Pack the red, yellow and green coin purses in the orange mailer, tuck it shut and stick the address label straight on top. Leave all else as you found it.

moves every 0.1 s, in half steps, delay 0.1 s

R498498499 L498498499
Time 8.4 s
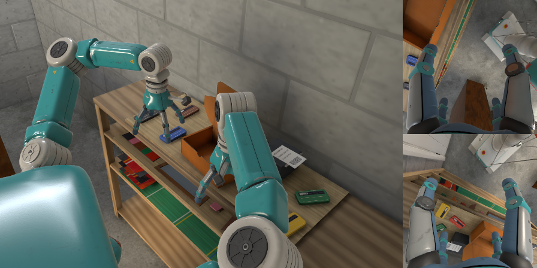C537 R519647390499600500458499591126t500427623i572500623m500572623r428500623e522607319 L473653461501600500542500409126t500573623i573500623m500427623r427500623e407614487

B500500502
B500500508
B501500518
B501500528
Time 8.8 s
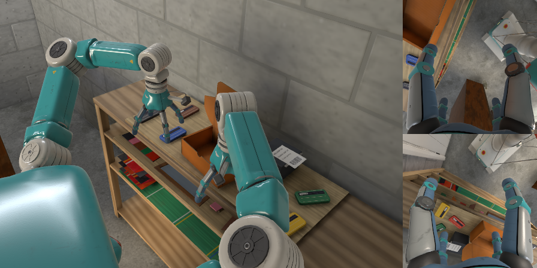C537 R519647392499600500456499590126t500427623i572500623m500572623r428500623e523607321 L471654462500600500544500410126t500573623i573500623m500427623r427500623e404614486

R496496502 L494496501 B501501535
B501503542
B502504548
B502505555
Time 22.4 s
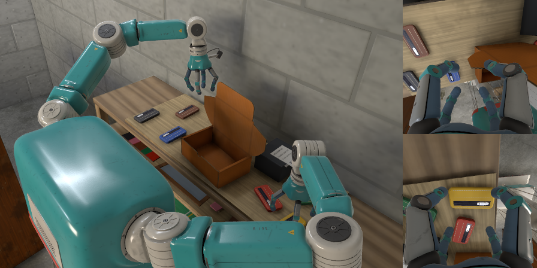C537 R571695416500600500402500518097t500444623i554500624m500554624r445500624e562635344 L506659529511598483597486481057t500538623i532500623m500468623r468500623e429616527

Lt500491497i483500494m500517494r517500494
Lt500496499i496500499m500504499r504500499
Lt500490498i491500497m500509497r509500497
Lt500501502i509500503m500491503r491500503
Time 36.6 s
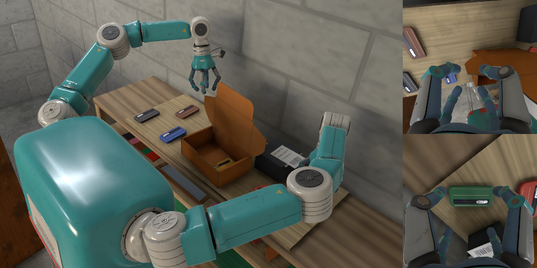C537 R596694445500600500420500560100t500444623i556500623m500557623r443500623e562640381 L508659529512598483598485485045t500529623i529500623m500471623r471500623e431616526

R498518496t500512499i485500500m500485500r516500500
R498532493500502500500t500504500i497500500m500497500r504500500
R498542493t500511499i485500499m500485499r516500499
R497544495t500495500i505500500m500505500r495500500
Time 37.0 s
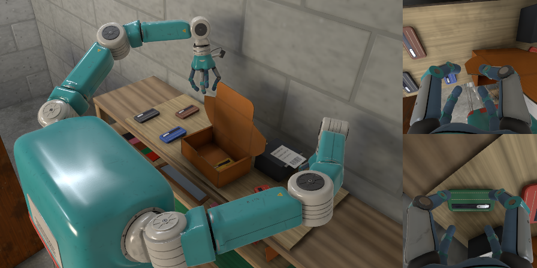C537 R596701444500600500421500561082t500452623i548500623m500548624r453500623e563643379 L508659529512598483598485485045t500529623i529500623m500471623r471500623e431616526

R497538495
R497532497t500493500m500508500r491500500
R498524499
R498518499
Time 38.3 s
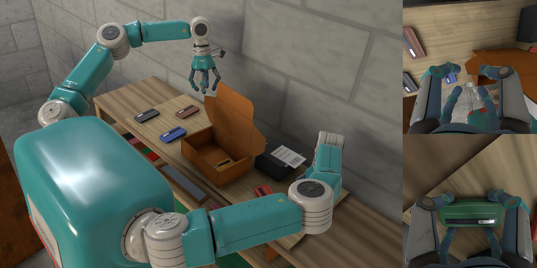C537 R596710443500600499421500561072t500459623i545500623m500544624r457500623e563647379 L508659529512598483598485485045t500529623i529500623m500471623r471500623e431616526

Rt500505500i495500500m500495500r505500500
Ri495500500m500494500r505500500
R498496499t500505500i495500500
Rm500495499r506500499
hold
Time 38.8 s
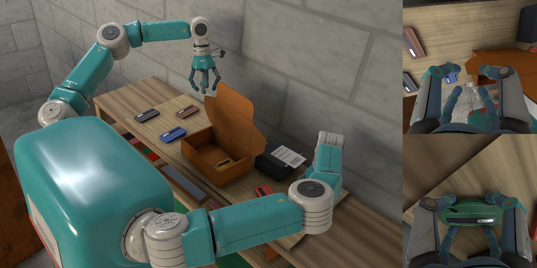C537 R596709443500600500421500561065t500461624i541500624m500539624r460500624e563647379 L508659529512598483598485485045t500529623i529500623m500471623r471500623e431616526

Rt500502499i498500499m500497499r502500499
Rt500505499i493500499m500493499r506500499
hold
Rt500505499
Rt500505499m500493499r506500499
hold
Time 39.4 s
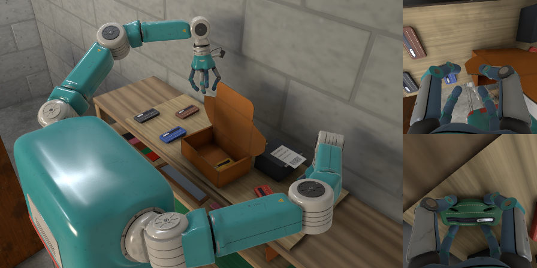C537 R596709443500600500421500561060t500464623i539500623m500537623r462500623e563647379 L508659529512598483598485485045t500529623i529500623m500471623r471500623e431616526

hold
R498488499m500495499
R498474499t500503500i496500499m500496499r504500500
R494452498r503500500
R485436496
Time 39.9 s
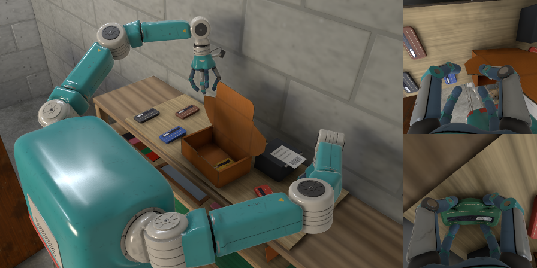C537 R596706443500600500421500561057t500465623i537500623m500536623r463500623e563644378 L508659529512598483598486485045t500529623i529500623m500471623r471500623e431616526

R465432492500496500500i498500500
R445438489501492498500e499456466
R420448484501490498500
R404458482500488500500
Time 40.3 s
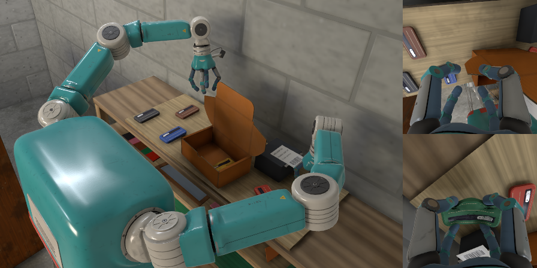C537 R587693442501600501419501558056t500465623i537500623m500535623r463500623e563635371 L508659529512598483598486485045t500529623i529500623m500471623r471500623e431616526

R398464479500486500500r502500500
R397468481501486498500m500498500
R395468490501486498500i499500500
R398472502500486500500
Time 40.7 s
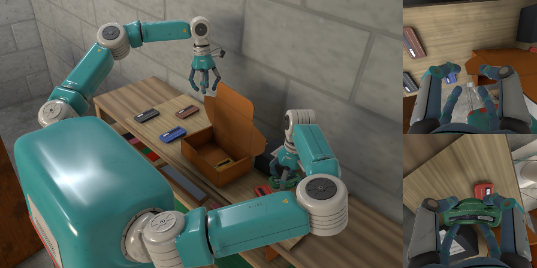C537 R565685438502600501413501550056t500466623i537500623m500535623r463500623e562630365 L508659529512598483598486485045t500529623i529500623m500471623r471500623e431616526

R404476523500486500500t500501500r502500500
R412482542500486500500m500498500
R423488561501486498500
R434492572501486498500
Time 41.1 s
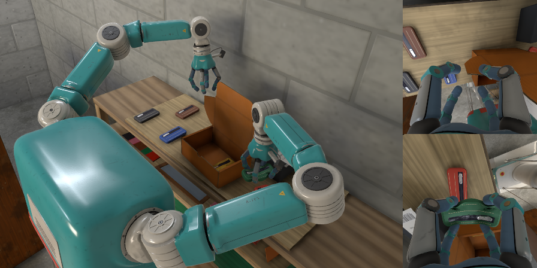C537 R547681443503600502409502541057t500465624i537500623m500535623r463500623e560627372 L508659529512598483598486485045t500529623i529500623m500471623r471500623e431616526

R439494579501488498500
R440494580501488498500e462492588
R440494580501488498500
R441494579501488498500
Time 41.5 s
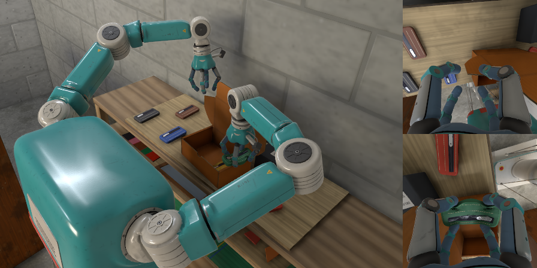C537 R534681461504600502405503532057t500465624i537500623m500536623r463500623e554626390 L508659529512598483598486485045t500529623i529500623m500471623r471500623e431616526

R443496580501488498500
R443496580501486498500
R443496580501488498500
R445494574501490498500
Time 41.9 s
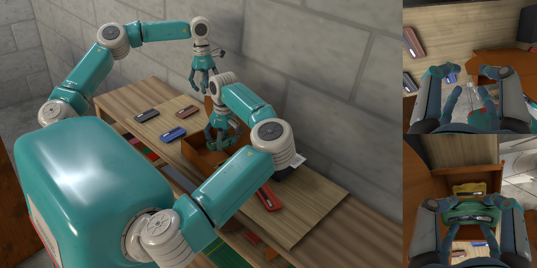C537 R521680479505600503403504523057t500465624i537500623m500536623r463500623e543626408 L508659529512598483598486485045t500529623i529500623m500471623r471500623e431616526

R455494559501490498500
R470496540
R486498520503498500500
hold
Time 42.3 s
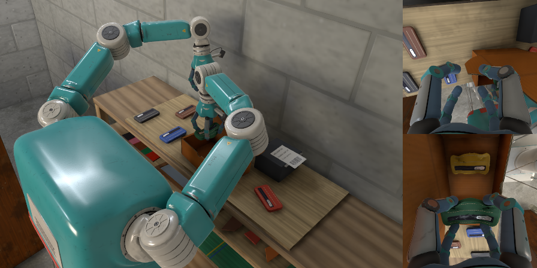C537 R512680492505600503402505517057t500465624i537500623m500536623r463500623e530628421 L508659529512598483598485485045t500529623i529500623m500471623r471500623e431616526

hold
R500496497
hold
hold
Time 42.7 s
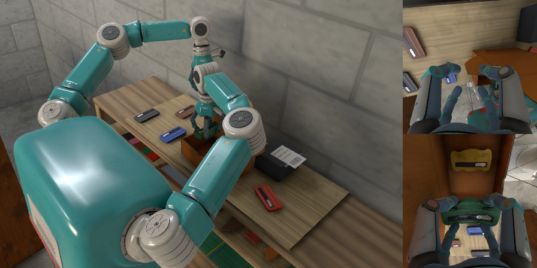C537 R512680493505600504401504516057t500465624i537500623m500536623r463500623e530628421 L508659529512598483598485485045t500529623i529500623m500471623r471500623e431616526

R498510499
R499524502
R499544504
R499558504
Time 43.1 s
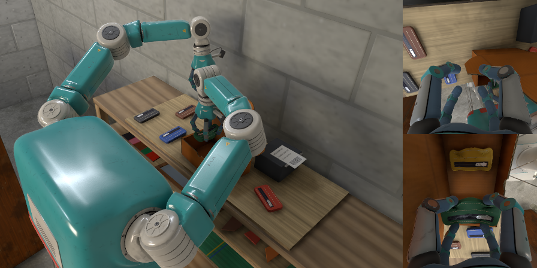C537 R512685493505600504401504517057t500465624i537500623m500536623r463500623e530631422 L508659529512598483598485485045t500529623i529500623m500471623r471500623e431616526

R500562503
R503560503
R503556503
R502550501
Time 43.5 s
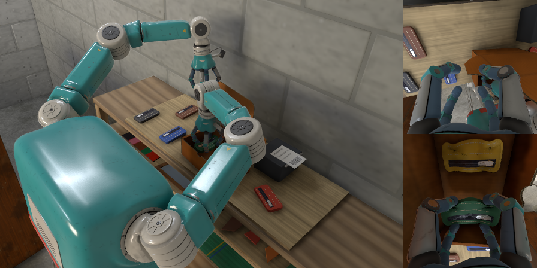C537 R512699494505600504401505516057t500465624i537500623m500536623r463500623e531638423 L508659529512598483598485485045t500529623i529500623m500471623r471500623e431616526

R500538500
R501528498
R500516500
R500510500
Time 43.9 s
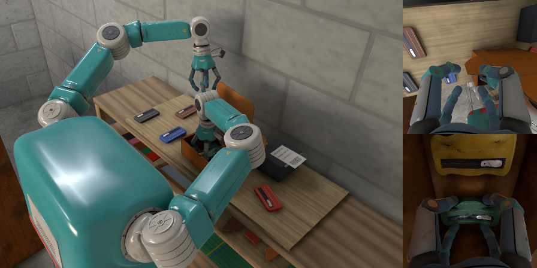C537 R513706494505600504401505516057t500465624i537500623m500536623r463500623e531642423 L508659529512598483598485485045t500529623i529500623m500471623r471500623e431616526

hold
hold
hold
Rt500500499i499500500m500499500r501500500
Rt500494500i505500500m500506500r495500500
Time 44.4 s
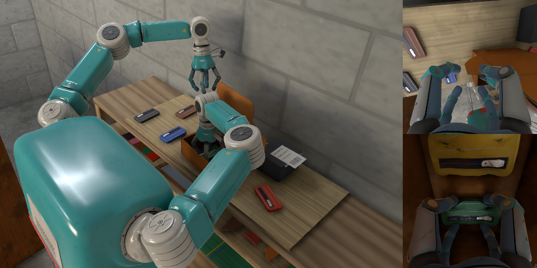C537 R513707494505600504401505516058t500465623i538500623m500536623r463500624e531643423 L508659529512598483598485485045t500529623i529500623m500471623r471500623e431616526

Rt500487500i510500500m500512500r489500500
Rt500487500i511500500m500513500r488500500
hold
hold
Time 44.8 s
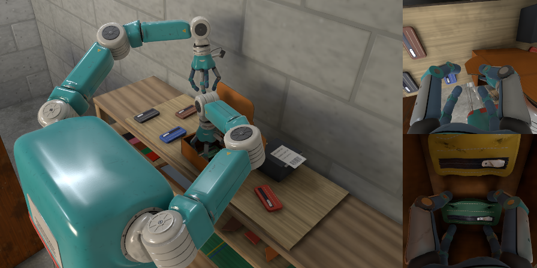C537 R513707494505600504401505516081t500452623i547500624m500547624r453500624e531643423 L508659529512598483598485485045t500529623i529500623m500471623r471500623e431616526

hold
hold
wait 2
R498484499t500493500i507500500m500507500r493500500
R497466497
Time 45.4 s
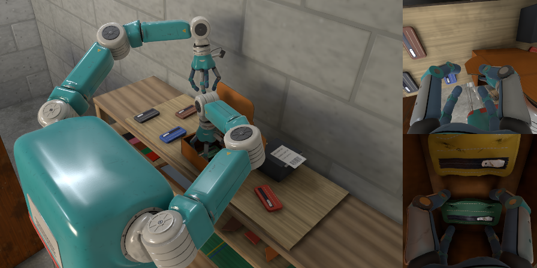C537 R513706494505600504401505516090t500449623i551500624m500551624r448500624e531642423 L508659529512598483598485485045t500529623i529500623m500471623r471500623e431616526

R495442496
R495426493500498500500
R500418487498496499500
R506424477498490499500
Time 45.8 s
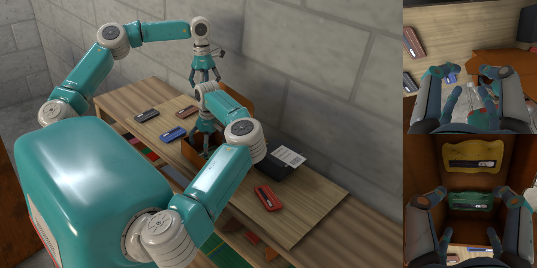C537 R513692493506600504401505515100t500443623i556500623m500557624r443500624e531634422 L508659529512598483598485485045t500529623i529500623m500471623r471500623e431616526

R524444455498478499500
R540466435499468502500
R551486421497462500500
R555496416497458500500
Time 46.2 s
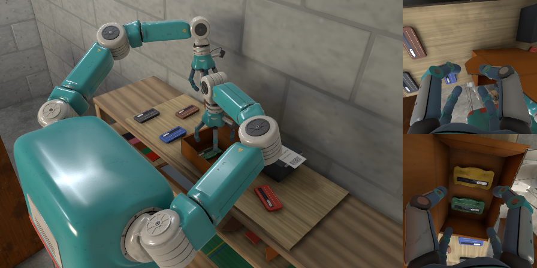C537 R520684480505600504400505493100t500443623i556500623m500557624r443500624e543629410 L508659529512598483598485485045t500529623i529500623m500471623r471500623e431616526

R555498416497458500500
R558500416497458500500
R558500416496456499500
R555498416496456499500
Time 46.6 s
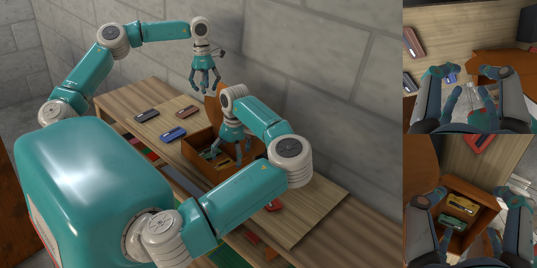C537 R531685464503600504406504465100t500443623i556500623m500557624r443500624e553630396 L508659529512598483598485485045t500529623i529500623m500471623r471500623e431616526

R555498416497456500500
R558500418497456500500
R565500429496454499500
R568502444496452499500
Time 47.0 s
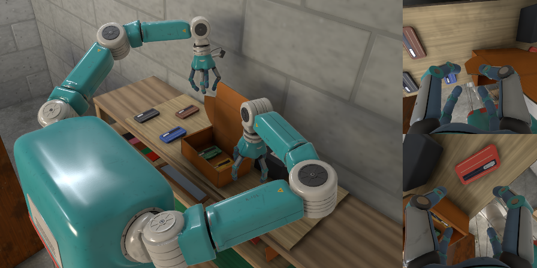C537 R544685446502600502423503436100t500443623i556500623m500557624r443500624e561632377 L508659529512598483598485485045t500529623i529500623m500471623r471500623e431616526

R567516474497450500500
R563530502497450500500
R543536514497462500500
R518532512500476500500
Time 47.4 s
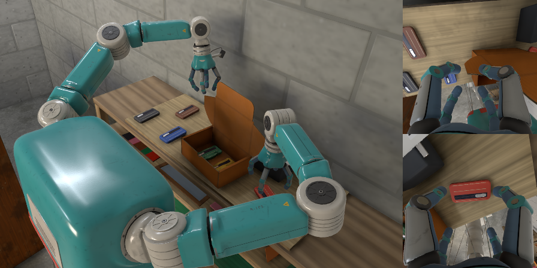C537 R559691442500600500453500412100t500443623i556500623m500557624r443500624e564638370 L509659529512598483598485485045t500529623i529500623m500471623r471500623e431616526

R506516505500488500500
R500502500 L497496497
hold
hold
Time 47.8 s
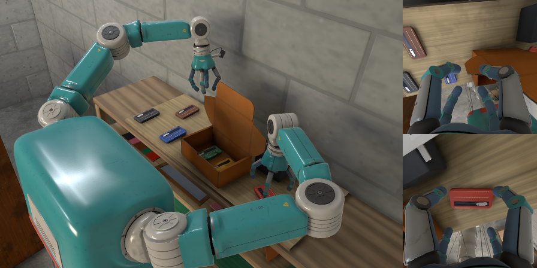C537 R560694443500600500457500410100t500443623i556500623m500557624r443500624e564639371 L508659529512598483598485485045t500529623i529500623m500471623r471500623e431616526

R498506499t500503500i497500500m500497500r503500500
R500518497t500506500i495500500m500495500r504500500
R499534494t500513500i483500500m500484500r516500500
R501544493t500501500i498500500m500498500r501500500
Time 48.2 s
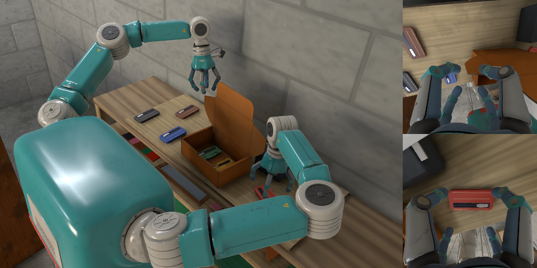C537 R560698443500600500457500410087t500450623i550500624m500550624r449500624e564641370 L508659529512598483598485485045t500529623i529500623m500471623r471500623e431616526

R499542494t500508500i487500499m500487499r513500499
R498538496500498500500t500494499i507500499m500506499r494500499
R497532497t500495500
R498528499i509500500
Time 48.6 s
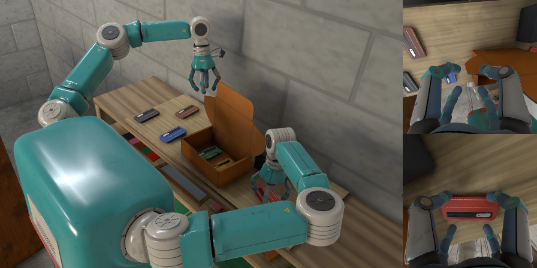C537 R560706442500600500458500409083t500451623i547500623m500547623r453500623e565645370 L508659529512598483598485485045t500529623i529500623m500471623r471500623e431616526

R498518499e500504503
R498510499m500502500
hold
hold
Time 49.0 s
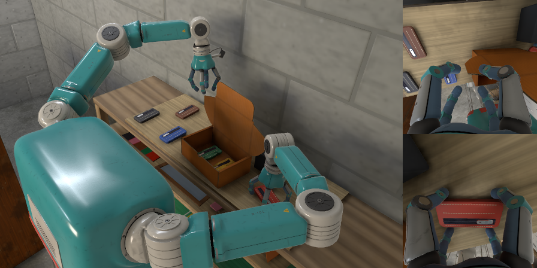C537 R560710442500600500458500409092t500447623i553500623m500552623r447500623e565646370 L508659529512598483598485485045t500529623i529500623m500471623r471500623e431616526

Ri501500500
Rm500502501
Rt500505500i496500500m500495501r505500500
R498498499t500512499i488500500m500487500r513500500
R498496499t500511500i488500500m500488500
Rt500508500i488500500m500488500r512500500
